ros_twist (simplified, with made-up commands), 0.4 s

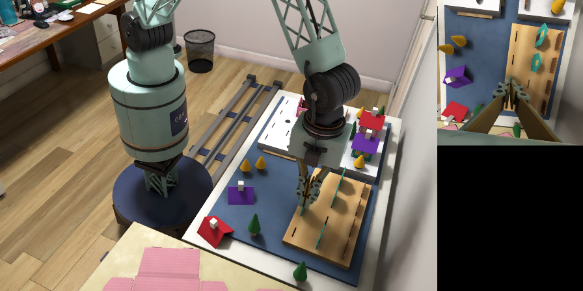R 726 -330 881, 0 0 -100, 100 -2 0, 1. Camera 808 -1013 1629, -33 68 -66, 90 44 0

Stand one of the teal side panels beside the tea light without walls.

twist: {linear: {x: -0.028, y: 0.080, z: 0.117}, angular: {x: 0.00, y: -0.01, z: -0.40}}
gripper: {position: 0.000}
